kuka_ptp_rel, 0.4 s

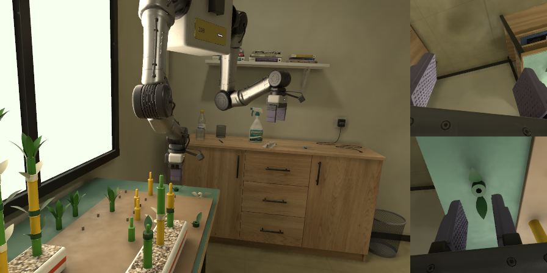R joints 19 22 -122 96 6 -68 84, 9 -91 64, 0 0 -100, 56 -83 0, 32. L joints -16 14 -3 133 14 -115 13, 273 264 309, 0 0 -100, 0 -100 0, 94. Torso joints 653. Base. Camera 758 -923 441, -58 79 -18, 80 60 4

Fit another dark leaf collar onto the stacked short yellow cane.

R: PTP_REL {A1 -0.85, A2 -0.74, A3 0.36, A4 -3.91, A5 -0.28, A6 3.30, A7 -0.38}
